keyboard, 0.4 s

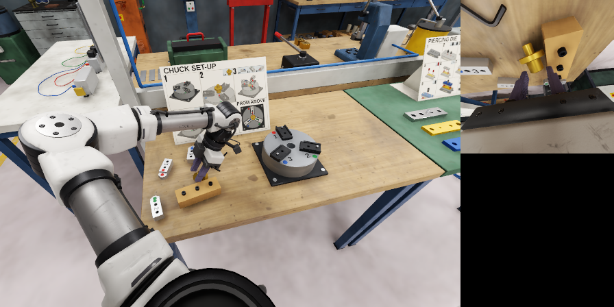R -111 523 416, -46 86 -21, 42 0 -91, 37. Base. Head -14 46. Camera 579, 0 72 70, 100 0 0

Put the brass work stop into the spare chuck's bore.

> a2 f2 w4
